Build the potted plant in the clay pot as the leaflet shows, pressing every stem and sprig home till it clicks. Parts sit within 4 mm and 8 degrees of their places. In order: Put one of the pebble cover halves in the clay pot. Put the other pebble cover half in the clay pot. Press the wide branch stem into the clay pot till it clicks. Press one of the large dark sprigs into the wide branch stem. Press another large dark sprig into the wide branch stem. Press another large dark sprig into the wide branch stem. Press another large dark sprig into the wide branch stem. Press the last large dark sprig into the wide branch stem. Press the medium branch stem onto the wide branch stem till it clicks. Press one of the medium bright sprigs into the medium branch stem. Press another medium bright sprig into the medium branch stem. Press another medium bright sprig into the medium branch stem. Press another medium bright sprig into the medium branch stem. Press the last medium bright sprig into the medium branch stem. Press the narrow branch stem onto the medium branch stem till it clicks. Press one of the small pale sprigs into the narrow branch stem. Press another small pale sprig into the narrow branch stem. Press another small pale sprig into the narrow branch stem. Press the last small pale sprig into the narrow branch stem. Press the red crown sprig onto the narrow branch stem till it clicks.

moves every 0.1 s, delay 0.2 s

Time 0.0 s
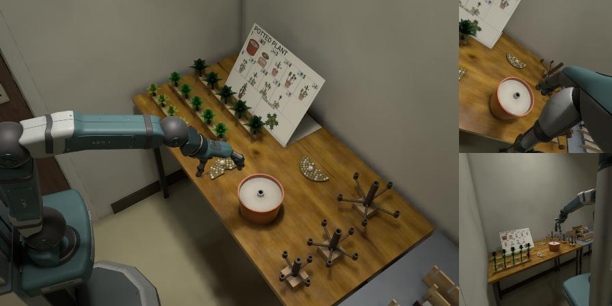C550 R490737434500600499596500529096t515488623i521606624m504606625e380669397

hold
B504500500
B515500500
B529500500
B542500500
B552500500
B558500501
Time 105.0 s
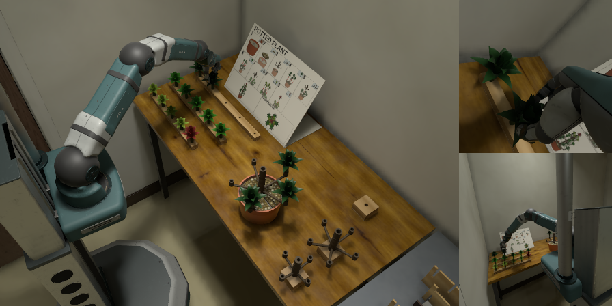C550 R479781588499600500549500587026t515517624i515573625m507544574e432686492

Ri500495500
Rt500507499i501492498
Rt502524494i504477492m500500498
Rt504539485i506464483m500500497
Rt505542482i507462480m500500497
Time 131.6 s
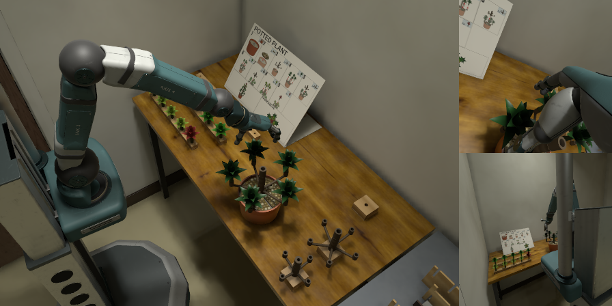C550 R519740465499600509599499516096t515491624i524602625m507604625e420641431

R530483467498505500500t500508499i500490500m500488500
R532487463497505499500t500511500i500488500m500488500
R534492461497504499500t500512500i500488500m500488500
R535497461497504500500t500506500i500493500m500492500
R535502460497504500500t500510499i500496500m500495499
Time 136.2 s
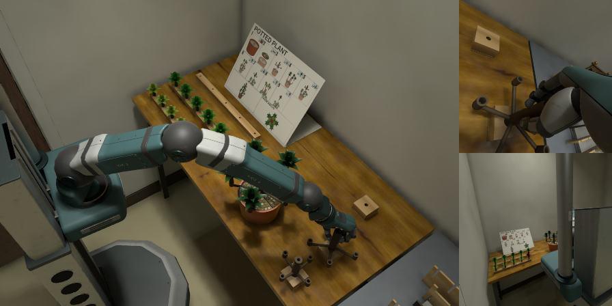C550 R577778401500600493600500495017t515528625i524559626m506561626e471685414

Rt502518495i498493497m499491497
Rt502518494i498492497m499491496
hold
hold
R500489500
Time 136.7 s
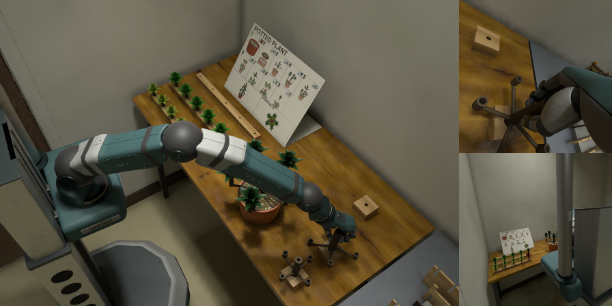C550 R577778401500600493600500495013t515532624i524560625m506560625e471685414

R500477500
R499466500
R500459500
R500453500
R498449501
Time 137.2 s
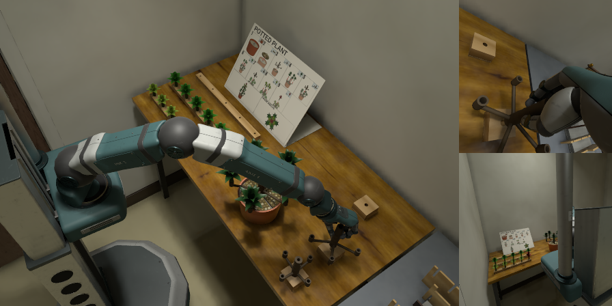C550 R577769401500600493600500495013t515532624i524560625m506560625e469680414

R495448504
R492449507500499500500t502519494i498491497m499490496
R487451510500498500500t502520493i498490496m499489495
R482453514500498501500
R476457518500497501500t502521493i499489496
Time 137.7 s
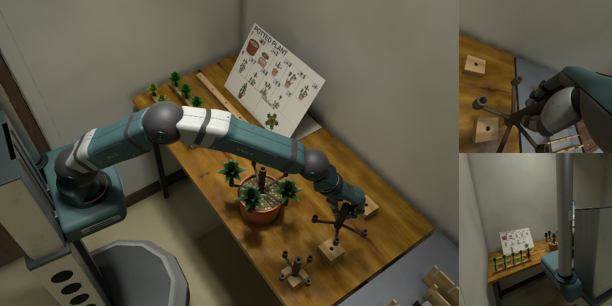C550 R576742403500600493600500495013t515532624i524560625m506560625e461669415

R472462521500497500500t502524491i498488496m500488494
R468467525500496500500t502525490i498488495
R465473528500496500500m500487493
R462480530500495501500
R460485531500495501500
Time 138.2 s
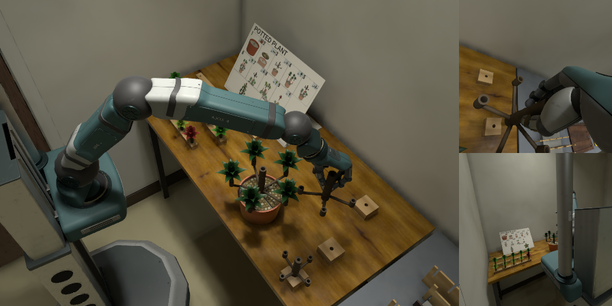C550 R562720413501600493600499501012t515532624i524559625m505559625e446654420

R459491532500494500500
R459496533500494500500
R461501532500494501500
R465505529500494501500
R470508525500495501500
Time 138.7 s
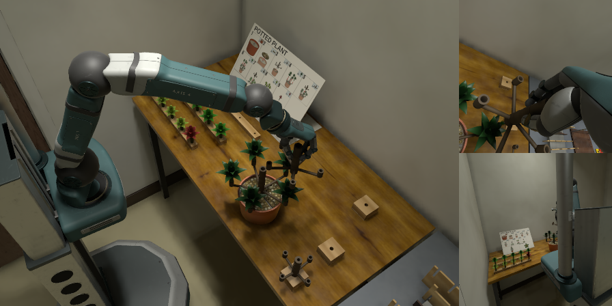C550 R540713429503600493599498511012t515532624i524559625m506560625e424642425

R475509521500495501500
R481509516500496501500
R487509512t501521492i498489496m500488494
R493505507500499500500t501516495i498492498m500490496
R497502503500499500500
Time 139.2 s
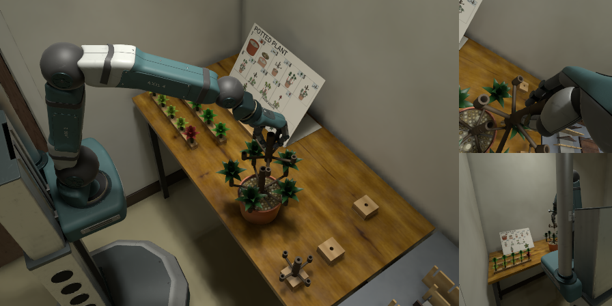C550 R525717441503600493598499520012t515532624i524559625m506560625e412639426

Ri498492497
hold
hold
R501503501501501500500
R501507501
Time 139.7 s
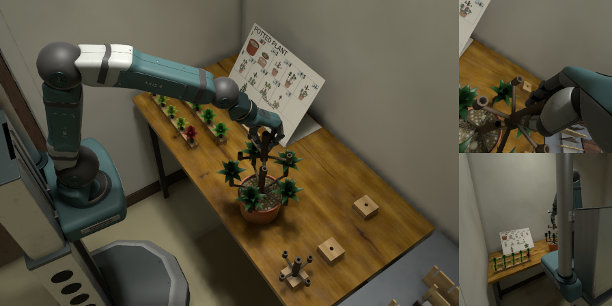C550 R523718442503600493598499522013t515531624i524559625m506559625e411639426

R500509501
R500508501501501500500
R500506501
R500506500
R500508500
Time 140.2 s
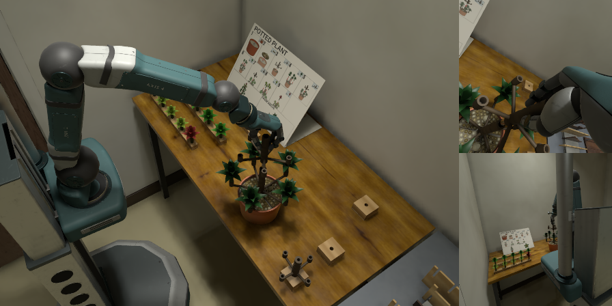C550 R523722443502600494598499520013t515531624i524559625m506559625e412639426

R500508500
R499507500t501519493
R500507500t502522492i498491497m499489495
Rt502524491i498489496m499488494
Rt502525491m500487494
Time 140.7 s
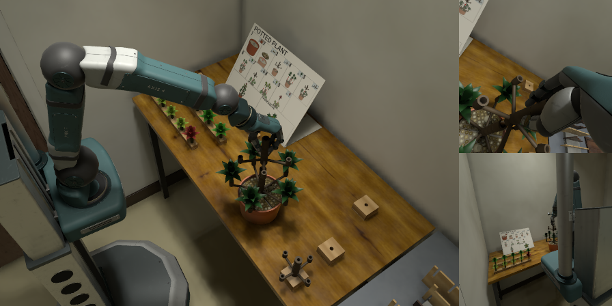C550 R523724443503600494598498520013t515531624i524559625m506559625e413639426

R500505500
R500499500
R500491500
R500486500
R499485500
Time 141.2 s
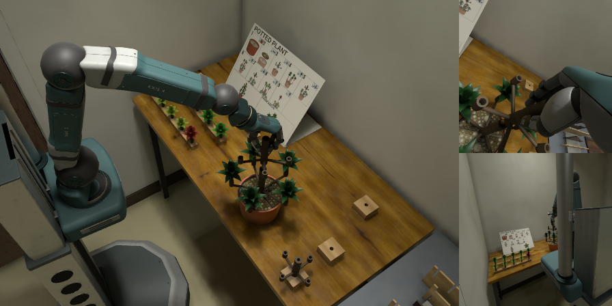C550 R523723443503600494598499520012t515532624i524559625m507560625e413639426

R500491500
hold
hold
hold
R500503500499498500500
